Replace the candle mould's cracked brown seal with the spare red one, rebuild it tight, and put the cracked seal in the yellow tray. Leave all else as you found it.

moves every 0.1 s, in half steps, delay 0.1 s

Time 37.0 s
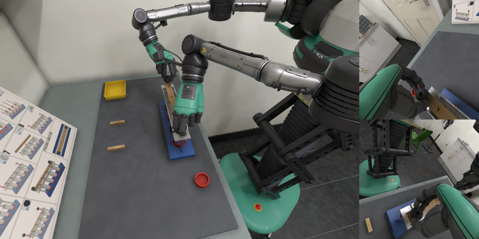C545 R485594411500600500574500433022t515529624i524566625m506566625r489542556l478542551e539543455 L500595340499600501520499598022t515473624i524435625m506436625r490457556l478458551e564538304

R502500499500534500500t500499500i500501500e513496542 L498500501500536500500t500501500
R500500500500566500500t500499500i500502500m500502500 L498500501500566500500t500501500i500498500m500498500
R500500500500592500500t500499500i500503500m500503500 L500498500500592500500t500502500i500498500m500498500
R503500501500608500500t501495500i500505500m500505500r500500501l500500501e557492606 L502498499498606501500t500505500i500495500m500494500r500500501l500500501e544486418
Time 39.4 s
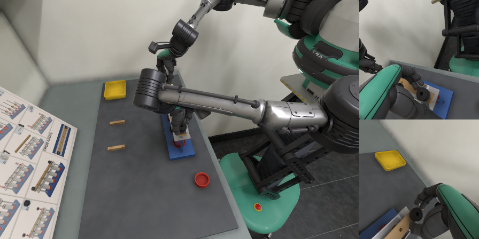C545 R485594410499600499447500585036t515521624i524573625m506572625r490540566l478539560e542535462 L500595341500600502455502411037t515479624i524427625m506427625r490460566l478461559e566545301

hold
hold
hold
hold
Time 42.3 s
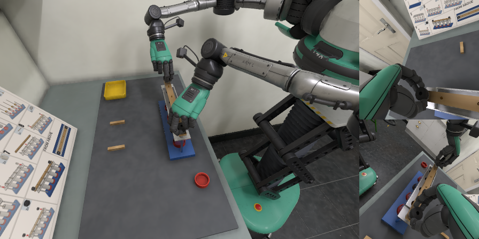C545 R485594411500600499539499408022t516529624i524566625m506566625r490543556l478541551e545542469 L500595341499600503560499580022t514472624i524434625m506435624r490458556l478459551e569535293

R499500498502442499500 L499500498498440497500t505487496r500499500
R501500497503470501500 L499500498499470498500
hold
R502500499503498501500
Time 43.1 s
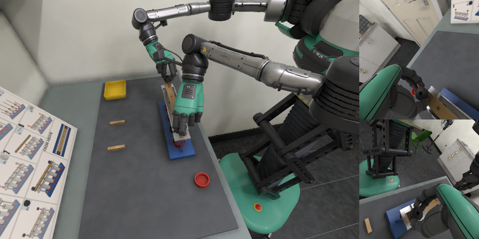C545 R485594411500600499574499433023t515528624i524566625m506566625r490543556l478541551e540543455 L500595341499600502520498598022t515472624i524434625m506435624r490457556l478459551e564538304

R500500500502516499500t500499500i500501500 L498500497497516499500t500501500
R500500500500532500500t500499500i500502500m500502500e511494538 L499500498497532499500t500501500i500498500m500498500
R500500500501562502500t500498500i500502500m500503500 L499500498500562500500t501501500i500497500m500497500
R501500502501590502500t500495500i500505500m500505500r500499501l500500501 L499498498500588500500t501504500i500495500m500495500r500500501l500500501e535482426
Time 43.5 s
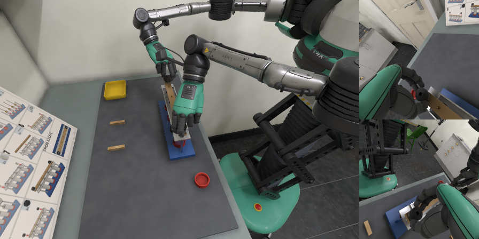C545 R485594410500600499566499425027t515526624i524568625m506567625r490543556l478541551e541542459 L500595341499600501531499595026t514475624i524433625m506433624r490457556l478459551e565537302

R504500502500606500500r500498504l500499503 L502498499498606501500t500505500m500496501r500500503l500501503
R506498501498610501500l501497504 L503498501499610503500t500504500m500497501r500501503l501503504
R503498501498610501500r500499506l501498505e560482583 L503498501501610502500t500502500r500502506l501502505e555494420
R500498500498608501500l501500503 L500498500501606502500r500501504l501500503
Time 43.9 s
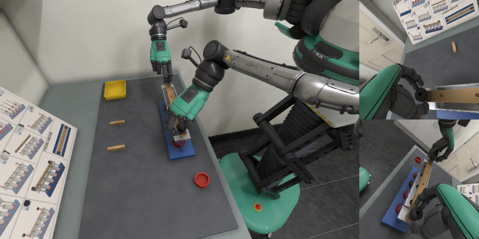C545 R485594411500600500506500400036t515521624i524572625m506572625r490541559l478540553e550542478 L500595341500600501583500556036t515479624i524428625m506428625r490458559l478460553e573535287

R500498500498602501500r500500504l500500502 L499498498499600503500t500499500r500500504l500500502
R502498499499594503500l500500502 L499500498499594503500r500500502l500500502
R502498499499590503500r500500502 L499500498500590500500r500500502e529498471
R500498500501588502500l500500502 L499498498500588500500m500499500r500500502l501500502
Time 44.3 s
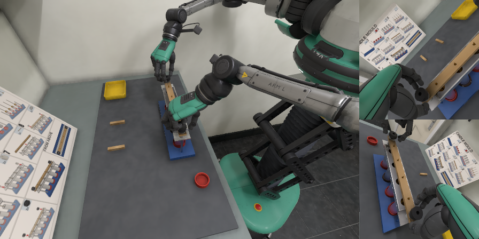C545 R485594411500600500440500420036t515521624i524573625m506572625r490541564l478539557e559537488 L500595341499600501599501490036t515479624i524428625m506428625r490459564l478461557e582536276

R500498500500588500500r500499501 L497498499501588502500
R499498498501588502500r500499501 L497498499501588502500r500501501
R499498498501590502500 L497498499501588502500
R499498498501592502500 L499498498500592500500e475560527
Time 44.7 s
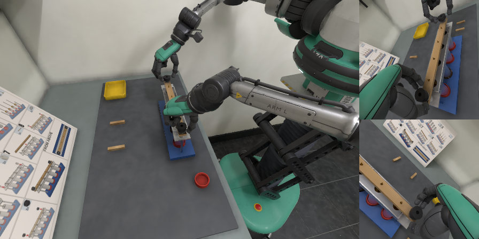C545 R485594411500600499405500468036t515521624i524573625m506572625r490540566l478539559e558536487 L500595341499600500576501435036t515479624i524428625m506427625r490459566l479461559e584538274

R499498498503600501500 L500500500500600500500
R497500499503606501500 L500502500500608500500
R499500498503610501500e443490411 L498498501500610500500
R500500500502604499500 L501498502500604500500
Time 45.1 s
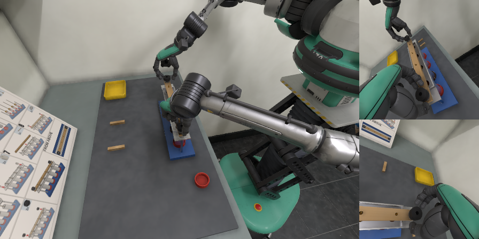C545 R485594410500600498406500534036t515521624i524573625m506572625r490540566l478539559e550535477 L500595341499600501519501402036t515479624i524428625m506427625r490460566l479461559e577547282

R500498500502586499500 L501496502500586500500
R503502501503562498500 L503498501500562500500
R502500499503532501500 L501496502497532499500
hold
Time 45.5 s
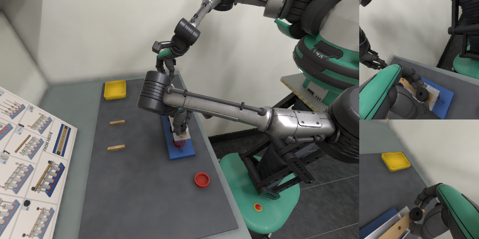C545 R485594410499600499441501581036t515521624i524573625m506572625r490540566l478539559e542535463 L500595341499600503460502408036t515479624i524428625m506427625r490460566l479461559e567547299

hold
R502498499502500499500
L500500500500500500500
hold
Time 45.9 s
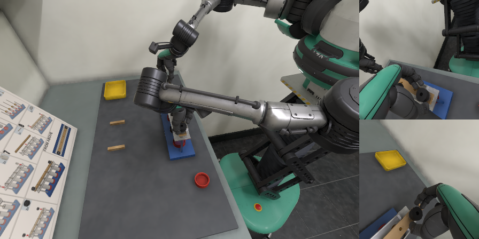C545 R485594410499600500445500584036t515521624i524573625m506572625r490540566l478539559e542536462 L500594341500600501456501410036t515479624i524428625m506427625r490460566l479461559e566547301

Rt500501500i500499500m501499500 Lt500499500i500501500m500501500
Rt500507500i500494500m501494500 Lt500493500i500507500m500507500
R501498502500498500500t500511500i500489500m500489500 Lt500489500i500511500m500511500
Rt500504500i499499500m500499500 L500500500500498500500t500496500i500501500m500501500
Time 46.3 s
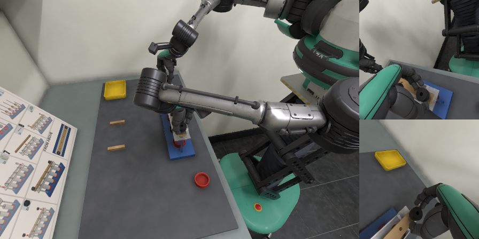C545 R485594410500600500445500584033t515523624i524571625m507571625r490540566l478539559e542536462 L500595341500600502456501410032t515477624i524430625m506429625r490460566l479461559e566547301

R500500500500496500500t501507498i499498499m500498499r500500498l501500498e501490502 L500500500500494500500t501493498i500500499m500500499r500500498l500500498
R500500500500484500500t501513496i499496498m500496497r500500497 L500500500500484500500t501488496i499502498m500501498r500500497
R501498502500468500500t501509498i500497499m500496499l501501497 L501500502500468500500i499504499r500500497l501500497e519500456
R499498503499440498500i500496499m500495499r500500497 L501498502500440500500t502487497i499506499m500505499r500500497
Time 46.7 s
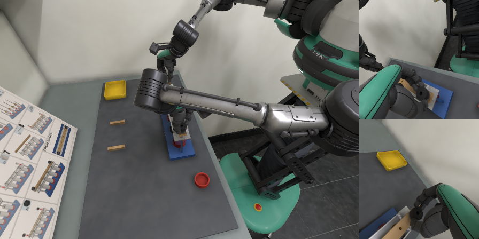C545 R485594410500600500442500581024t515528624i523567625m506567625r490540564l479539558e542534463 L500595341500600501460501408024t515473624i524433625m506433624r490460564l479461558e566547300

R499498503499412498500t500508498m500496499r500500497l501500498 L501498502500412500500r500500497l501499498
R502498503498396501500t500509498m500496499r500500497l500500498 L501500502502396499500r500500497l500500498
R502498503498390501500t500512497m500496499r500500497l500500498e556502583 L501500502503390501500m500503499r500500497l500500498e563484414
R501500504497394499500t500513496i499496499m500495498l500500498 L501500502503394501500l500500498
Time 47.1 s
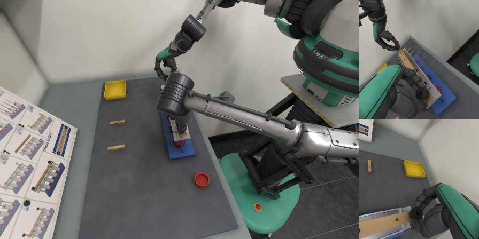C545 R485594410500600500408500540024t516528624i524566624m506566625r491540561l479540555e549535475 L500595341500600500512500401023t514472624i524434625m506435624r490460561l479460555e575548284

R499498503499400498500i499495499m500494498r500501497l500501498 L501500502503400501500t503487497r500499497l500499498
R499500503498404501500l500501498 L499500503502404499500
R499500503498406501500t499512497i499494499 L499500503500406500500
R499500503497408499500r499501499l500501499e516504516 L499500503500408500500r500499499l500499499
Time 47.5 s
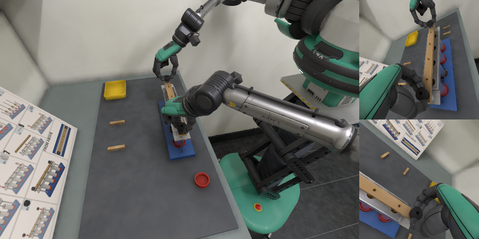C545 R485594410500600500404500472023t516529624i524566625m507567625r491541557l479541552e558536487 L500595340500600502574501432023t514473624i524434625m506435624r490459557l479460552e584542273

R498500501497408499500 L499500503500408500500
R498500501497408499500 L498500501500408500500
R498500501499406498500t499512497r500502499 L498500501499406498500r499499499l500499499
R498500501499402498500 L497500499499402498500
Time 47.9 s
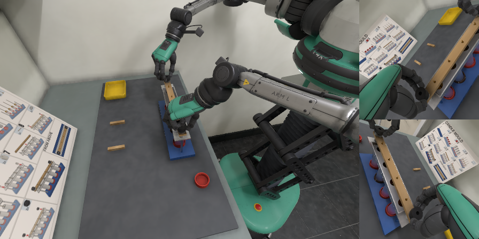C545 R485594411499600500439500421023t516528624i524566625m507567625r490541557l478542551e559537488 L500595341500600502599501488023t513472624i524434625m506434624r490458557l478459551e583538275

R498502501499398498500e456516448 L497500499499398498500
R499502498499394498500 L497500499497392499500
R499500498499390498500 L497500499496390498500
R499502498499388498500 L496500498498388497500
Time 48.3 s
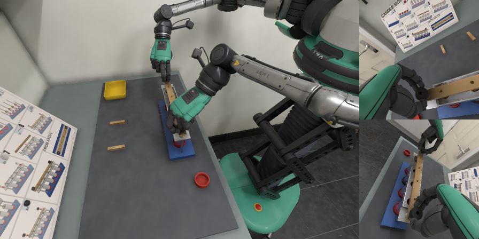C545 R485594411499600500503500400023t516529624i524566625m507567625r490543556l478542551e551541479 L500595341499600503584499554023t514472624i524434625m506434624r490458556l478458551e574538285

R499500498501398497500e448502393 L496500498498398497500t505488497r500499500e457510587
R499500498501418497500 L499500498498416497500e468496574
R499500498501444497500 L499500498499444498500e480484552
R500500500501472497500 L499500498499472498500
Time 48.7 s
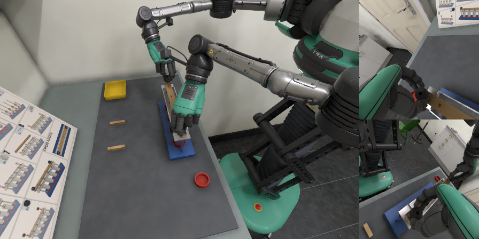C545 R485594411499600499565500424023t516529624i524566625m507567625r490543556l478542551e541542460 L500595341499600502531499595023t514472624i524434625m506434624r490457556l478458551e565540301

R502500499
hold
Rt498508498i500497499m500496498
hold
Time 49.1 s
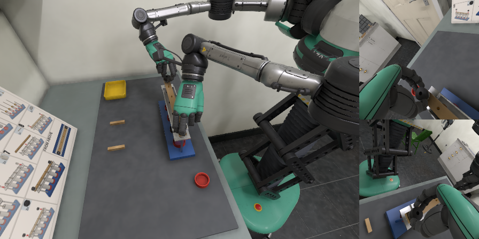C545 R485594411500600499574499433023t516528624i523566625m507567625r490543556l478542551e539542455 L500595341499600501520499598023t515472624i524434625m506434624r490457556l478458551e564538304

hold
R499500498
R499502498
hold
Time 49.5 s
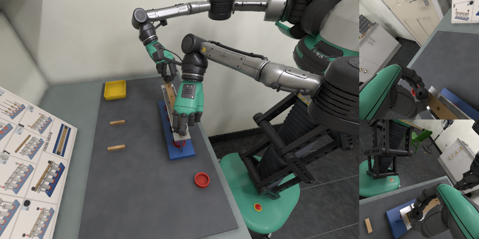C545 R485594411500600499574499433023t515528624i524566625m507567625r490543556l478542551e539542455 L500595341499600501520499598023t515472624i524434625m506434624r490457556l478458551e564538304

hold
R499500498500502500500t499507498m500497499 L498500497500502500500t503490498i499504499m500503499
R499502498500506500500t500502500i500499500m500499500 L498500497500506500500t501497500i500501500m500501500
R499500498500518500500t500499500i500501500m500501500 L498500497500518500500t500501500i500499500m500499500
R499500498500534500500t500499500i500502500m500501500 L499500498500534500500t500501500i500498500m500498500
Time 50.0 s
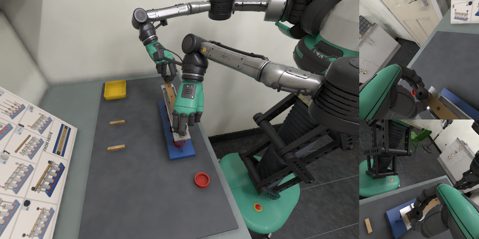C545 R485594411500600499573499432024t515528624i524566625m507567625r490543556l478542551e540542455 L500595341499600501521499598024t515473624i523434625m506435624r490457556l478458551e564538304

R499502498500564500500t500498500i500502500m500502500 L497500499498564501500t500501500i500498500m500497500
R502502499500590500500t500498500i500503500m500503500e545496600 L499500498498590501500t500501500i500497500m500497500
R504498502501606502500t500496500i500504500m500504500 L502500499498606501500t500503499i500496500m500497500
R506496501498610501500t500496500i500503500m500502500r500499502l500499501 L504498499500610500500t500503499i500498500e553488414
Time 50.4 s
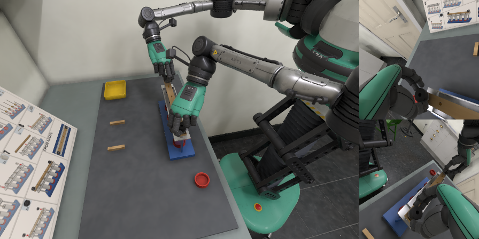C545 R484595410500600500541500409029t515525624i524569625m507570625r490543556l478542551e544542468 L500595341499600501558499582029t515476625i524432625m506431624r490457556l478458551e568537295

R503496501498608501500m500501500l500499504 L503498501501608502500i500499500
R502498499498606501500m500501500r500498506l500499503 L500498500501606502500i500499500m500499500r500501502l500501501
R499498498499600503500i500501500r500499504l501499505e543474546 L500498500501600502500t500501501m500498501r500502506l501502505e547504444
R500498500499594503500l501499504 L499500498501592502500r500501504l500502504
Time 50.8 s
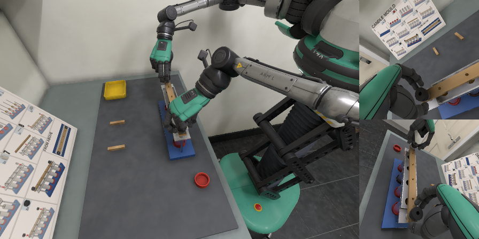C545 R485594411501600500469500405035t515522624i524572625m507572625r490542559l478540554e555540484 L500595341500600501598500521034t515479624i524429625m506429624r490457556l478458551e578536280

R501498502498590501500r500498503l501499504 L500500500501590502500i500499500l501502504
R502498499498590501500r500498503l500500502 L500498500501590502500r500502504l501502503
R500498500500590500500r500499503l500500502e492502491 L498498501501590502500l501501503
R499498498501592502500l500500501 L497498499501590502500
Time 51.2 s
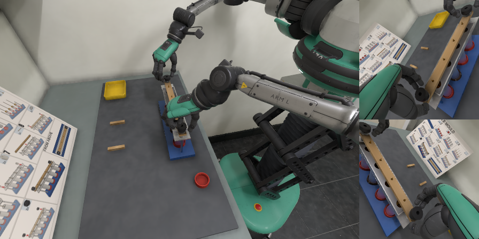C545 R485594411500600499418500442036t515521624i524573625m507573625r490539564l479539559e560536489 L500595341500600500591500459037t514480625i524428625m506428625r490459562l479461556e584538273

R497500499501592502500r500501501 L497498499501592502500r500500502l500500501
R499500498503596501500r500501501 L499500498500596500500l500500501e471550532
R500500500502604499500 L500500500500604500500r500499501
R499500498502610499500e444494424 L501500502500608500500r500499501l500499501
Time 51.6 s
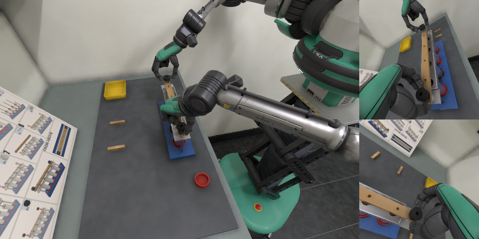C545 R485594410500600499400500501036t515521624i524573625m507573625r490540566l479539560e555536483 L500595341499600500550501413037t514480625i524428625m506428625r490461565l479462558e582544276

R499500498502610499500e444484410 L499498503501610502500
R500500500504598499500 L499498503500598500500
R502498499504580499500 L501496502500580500500
R504502499502552499500 L503498501499552498500
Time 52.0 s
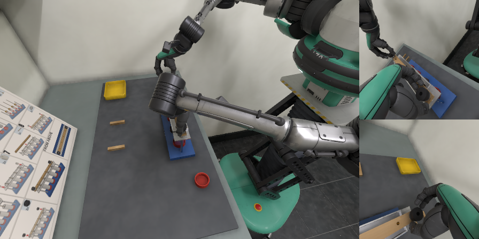C545 R485594410499600498426500567036t515521624i524573625m507573625r490540566l479539560e545534468 L500595341499600502480502402037t514480625i524428625m506428625r490460566l478461559e570547292

R503498501502524499500 L503498501497526499500
hold
hold
R502500499500500500500
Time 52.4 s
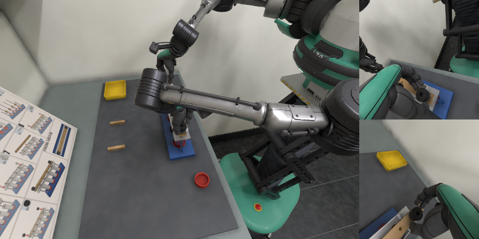C545 R485594410499600500444500583036t515521624i524573625m507573625r490540566l479539560e542535462 L500595341500600502457501410037t514480625i524428625m506428625r490460566l478461559e566547300

hold
R500500500
hold
L500498500
R500498500
hold
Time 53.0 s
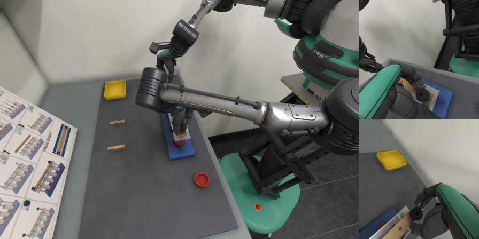C545 R485594410499600500444500583036t515521624i524573625m507573625r490540566l479539560e542535462 L500594341500600501457501410037t514480625i524428625m506428625r490460566l478461559e566546301

R501498502
R501498502
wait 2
Rt500503500i500498500m499498500 L500500500500498500500t501495500i500502500m501503500
R500500500500498500500t500509500i500492500m499492500 Lt501490500i500508500m501509500
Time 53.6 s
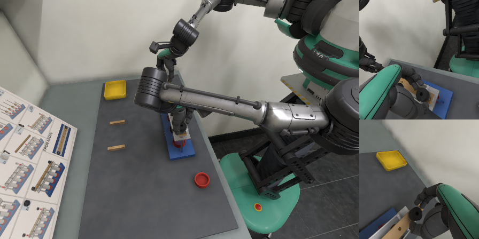C545 R485594410499600500444500583036t515521624i524573625m507573625r490540566l479539560e542535463 L500594341500600501457501410037t514480625i524428625m506428625r490460566l478461559e566546301

Rt500510500i500489500m500489500 L500500500500496500500t500494500i500511501m500510500
R500500500500494500500t501504499i499499500m500499500 L500500500500494500500t500500499i500504501m500505500
R501498502500482500500t501507498i499501499m500501499r500500498l500500498e505488511 L500500500500482500500t500497499m500501500
R501500502500464500500t501512496i499498499m500498498r500500497l501500497 L500500500500464500500t501490498i499501499m500502499r500500499l501500499
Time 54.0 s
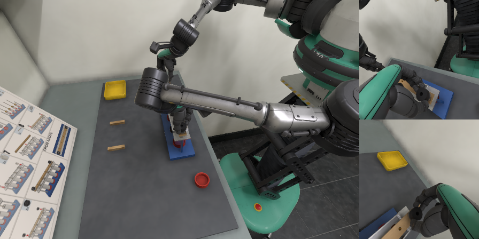C545 R485594410499600500442500582024t515527625i524566625m506566625r490540566l479539560e542535463 L500594341500600501460501408025t515475625i524435626m506436626r490460566l478461559e566547300

R499498503500434500500t501512497r500500497 L501500497500434500500t502484497i499505498m499505498r500500497l501500497e541506422
R499498503500408500500t500513497i499495499m500495499r500500497l501501497 L502500499500408500500t503483496i499506498m499507497
R501498504500394500500r500500497 L503500501502394499500i499507498r500500497l501500497
R501498504499392498500r500500497l500500498 L501500502503392501500i499509497m500508497r500500497e562484420
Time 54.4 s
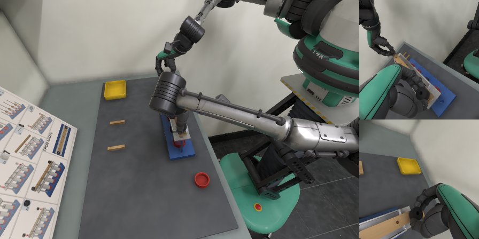C545 R485594410500600500414500552023t516528624i523566625m506566624r490540562l479540556e547534472 L500595341500600500499500400022t514472624i524434626m506435626r490460564l479461557e573548287

R499498503497396499500r500500497l500500498 L501500502503396501500l501499498
R499498503498400501500i500495499l500500498 L501500502503402501500i499508498r500500497l500500498
R499498503498404501500t499512497r500501497l500501498e536504539 L501500502503406501500
R499500503498406501500 L501500504502408499500r500499497l500500498
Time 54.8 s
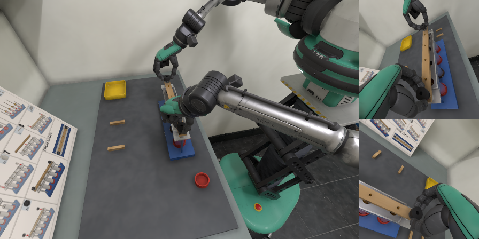C545 R485594410500600500401500483023t516529624i523566625m506567625r491540559l479540553e556536485 L500595340500600501565501424022t514472624i524435625m506436625r490460560l479460554e583544274

R498500501497408499500 L501500504500408500500
R498500501497408499500m500494498r499501499l500501499 L501500504500408500500
R498500501497408499500 L499500503500408500500r500499498l500499499
R498500501497404499500 L499500503500404500500
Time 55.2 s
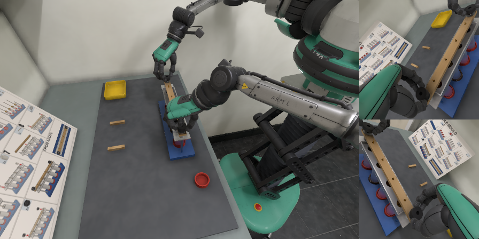C545 R485594411500600500431500428022t515529624i524566625m506567625r490541557l479541552e559537488 L500595340500600502597501477022t513472624i524435625m506436625r490459558l479460552e584539274

R497500499497398499500r500502499l500500499 L499498503500398500500
R497500499497394499500e451514441 L499498503499394498500t505484496r499499499l500499499
R497500499500392500500 L498500501499392498500
R499500498500390500500 L498500501499390498500e444502588
